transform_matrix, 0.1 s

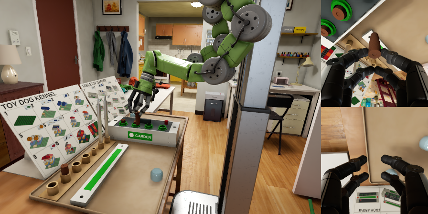R 458 -275 127, 0 0 -100, 0 100 0, 24, tips 18 -20 146, 18 20 147, -18 20 147, -18 -20 146. L 387 170 184, 23 33 -92, -81 58 0, 18, tips 19 17 146, 18 -17 146, -18 -7 143, -18 7 143. Base. Camera 82 923 453, 23 -93 -29, -97 -25 3
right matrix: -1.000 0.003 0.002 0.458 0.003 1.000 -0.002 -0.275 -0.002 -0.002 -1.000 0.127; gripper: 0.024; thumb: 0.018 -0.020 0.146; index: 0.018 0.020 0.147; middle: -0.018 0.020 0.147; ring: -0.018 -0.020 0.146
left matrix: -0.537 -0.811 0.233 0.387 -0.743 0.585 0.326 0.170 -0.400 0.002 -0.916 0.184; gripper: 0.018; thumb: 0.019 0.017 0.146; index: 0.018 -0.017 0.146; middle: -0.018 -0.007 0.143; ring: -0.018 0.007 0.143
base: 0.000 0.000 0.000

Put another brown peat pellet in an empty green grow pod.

right matrix: -1.000 0.003 0.004 0.458 0.002 1.000 -0.001 -0.274 -0.004 -0.001 -1.000 0.127; thumb: 0.018 -0.019 0.147; index: 0.018 0.019 0.147; ring: -0.018 -0.019 0.146
left matrix: -0.500 -0.841 0.208 0.368 -0.773 0.541 0.332 0.123 -0.392 0.005 -0.920 0.181; gripper: 0.003; thumb: 0.019 0.008 0.143; index: 0.018 -0.005 0.142; middle: -0.018 -0.004 0.142; ring: -0.018 0.005 0.142
